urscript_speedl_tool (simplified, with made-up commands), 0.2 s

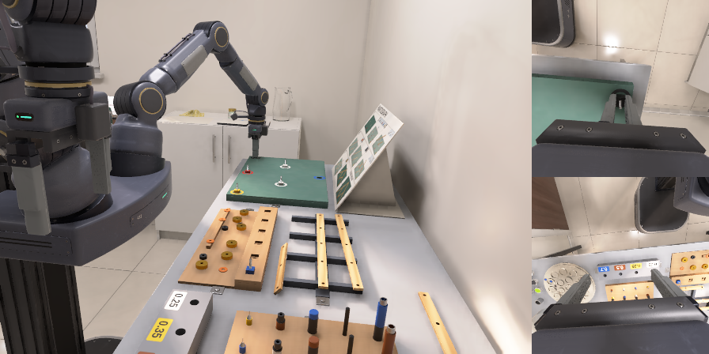R -216 174 414, 0 100 0, 13 0 99, 110. L -26 390 1479, 0 100 0, 11 0 99, 15. Base. Camera 430, 1 31 95, 100 -4 0

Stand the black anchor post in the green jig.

right: speedl(in_tool([0.000, 0.000, 0.000, 0.00, 0.00, 0.00]), a=5)
right: rq_move(0)
left: speedl(in_tool([0.000, 0.002, 0.015, 0.00, 0.00, 0.00]), a=5)
left: rq_move(255)
set_base([0.000, 0.000, 0.00])
